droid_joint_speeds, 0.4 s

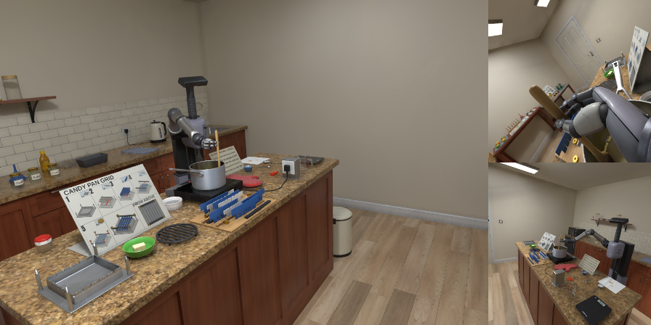R joints 129 20 12 76 1 33 67, 754 -222 294, 86 50 -5, 50 -86 -3, 10, tips 14 24 105, 22 46 105, 5 48 106, -9 37 46. Torso joints 827. Base. Camera 2353 -1129 657, -80 54 -26, 58 81 -8

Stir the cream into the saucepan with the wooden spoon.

[0.55, 0.52, -0.28, 0.75, -0.44, 0.19, 0.00, 1.00, 0.000, 0.000, 0.000, 0.000, 0.000, 0.000, 0.000, 0.000, 0.000, 0.000, 0.000, 0.000, 0.000, 0.000, 0.000, 0.000]
